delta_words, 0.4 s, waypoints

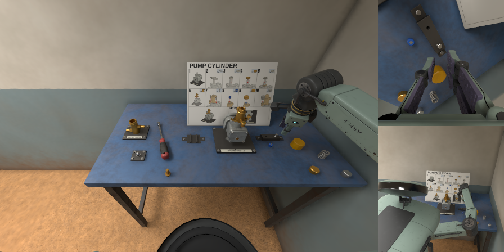R 398 404 413, 24 93 29, 45 -37 81, 22. Base. Camera 493, 0 69 73, 100 0 0

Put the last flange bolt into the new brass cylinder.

R right 6 down 40 away 20 tipnear 16 cw 1 tipleft 14 B500500500
